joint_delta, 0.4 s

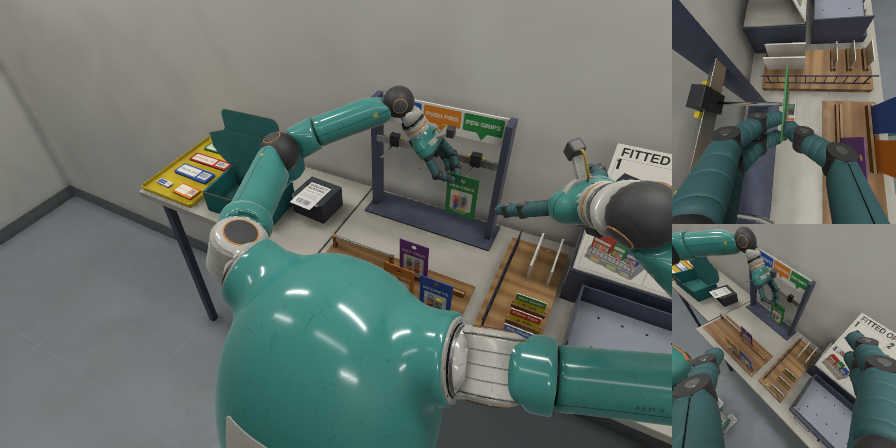R joints 51 94 46 132 -59 93 -65, 270 -240 507, 72 44 -54, 64 -73 24, 126, tips 0 -75 146, 12 74 147, -12 74 147. L joints 94 46 -53 82 -81 74 -126, 569 4 260, 14 -56 -82, -99 -2 -15, 0, tips 0 7 145, 12 -8 147, -12 -8 146. Torso joints 461. Base. Camera -371 -276 983, 61 42 -67, 51 -86 -7

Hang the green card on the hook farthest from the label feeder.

L511470498419503507450500t500490495i500509497m500508497
